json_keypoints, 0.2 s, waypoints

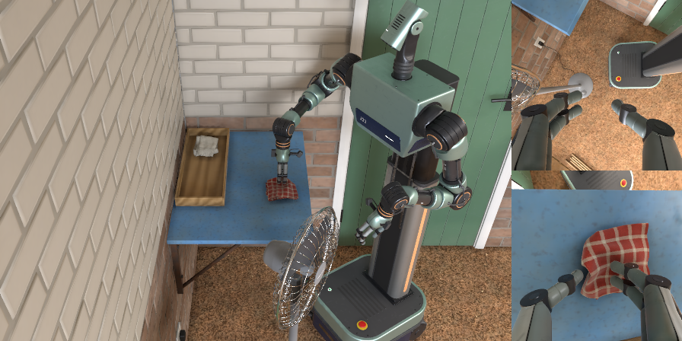R 296 -333 864, 9 11 -99, 52 84 14, 38, tips 0 -28 145, 12 27 146, -12 27 146. L 274 180 942, 10 -26 -96, -99 7 -12, 42, tips 0 30 146, 12 -29 146, -12 -29 147. Base. Camera 1309 1116 2322, -41 -66 -63, -85 53 -1
{"right": {"points": [284.9, -346.2, 982.6, 280.9, -357.4, 859.7, 311.1, -308.4, 868.0], "thumb": [0.0, -28.3, 145.5], "index": [11.5, 27.2, 146.4], "middle": [-11.5, 26.6, 146.4]}, "left": {"points": [261.6, 210.9, 1057.3, 243.1, 182.4, 938.2, 304.1, 178.1, 945.7], "thumb": [0.0, 30.0, 145.5], "index": [11.5, -28.8, 146.5], "middle": [-11.5, -28.8, 146.8]}, "base": [0.0, 0.0, 0.000]}

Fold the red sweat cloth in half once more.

{"right": {"points": [288.7, -343.6, 1004.5, 279.7, -360.6, 882.5, 310.3, -311.0, 887.3], "thumb": [0.0, -29.2, 145.3], "index": [11.5, 27.4, 146.4], "middle": [-11.5, 26.7, 146.3]}, "left": {"points": [261.7, 210.5, 1057.3, 242.9, 182.0, 938.1, 304.6, 177.7, 945.7], "thumb": [0.0, 29.7, 144.9], "index": [11.5, -28.9, 146.4], "middle": [-11.5, -29.1, 146.9]}, "base": [-0.2, 0.0, 0.000]}
